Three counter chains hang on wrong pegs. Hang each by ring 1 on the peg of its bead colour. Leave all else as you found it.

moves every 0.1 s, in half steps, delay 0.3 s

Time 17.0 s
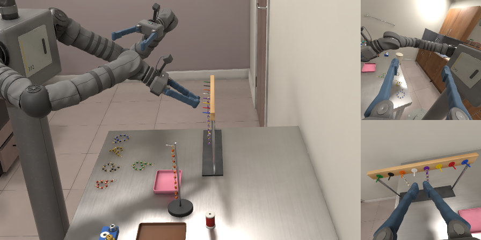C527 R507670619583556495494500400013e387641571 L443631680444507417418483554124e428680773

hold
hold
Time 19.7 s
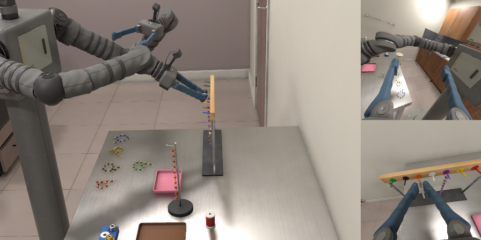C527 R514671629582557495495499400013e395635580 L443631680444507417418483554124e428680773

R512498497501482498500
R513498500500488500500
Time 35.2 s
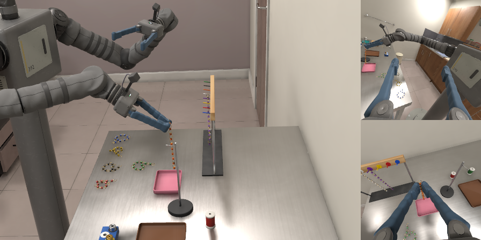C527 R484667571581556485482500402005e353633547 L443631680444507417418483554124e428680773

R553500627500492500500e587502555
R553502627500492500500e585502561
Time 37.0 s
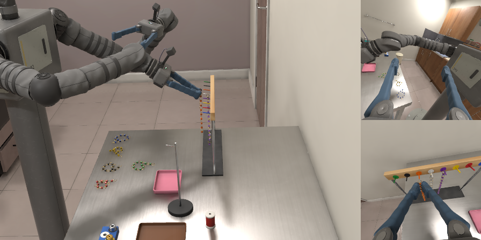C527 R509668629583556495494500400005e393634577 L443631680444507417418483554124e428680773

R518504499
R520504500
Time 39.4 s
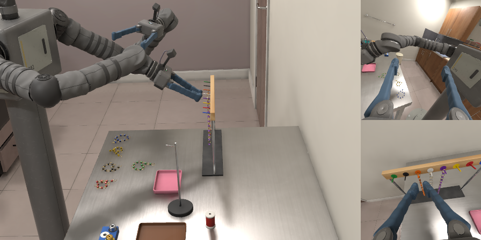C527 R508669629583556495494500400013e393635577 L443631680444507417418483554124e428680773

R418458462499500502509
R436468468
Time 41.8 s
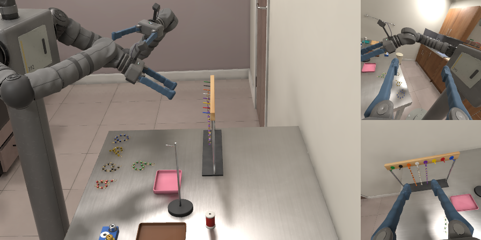C527 R487659620582556495494499400060e377628561 L443631680444507417418483554124e428680773

hold
hold
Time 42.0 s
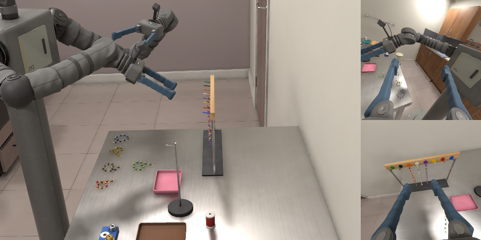C527 R487659620582556495494499400060e377628561 L443631680444507417418483554124e428680773

hold
hold
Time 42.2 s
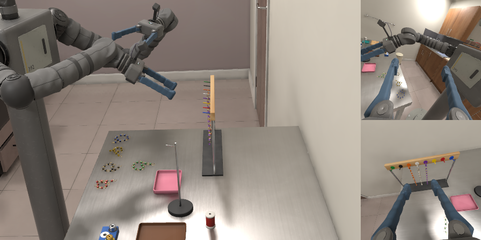C527 R487659620582556495494499400060e377628561 L443631680444507417418483554124e428680773

hold
hold
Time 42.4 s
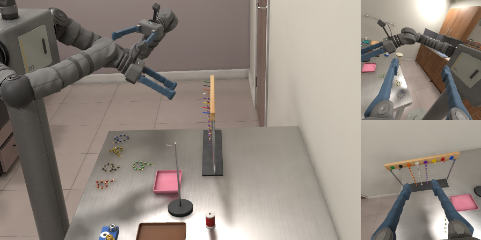C527 R487659620582556495494499400060e377628561 L443631680444507417418483554124e428680773

hold
hold
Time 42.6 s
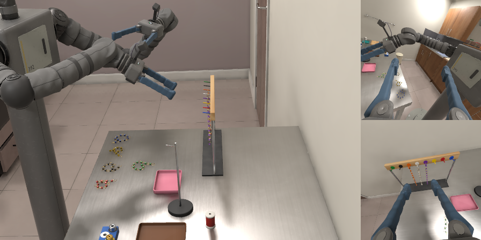C527 R487659620582556495494499400060e377628561 L443631680444507417418483554124e428680773

done
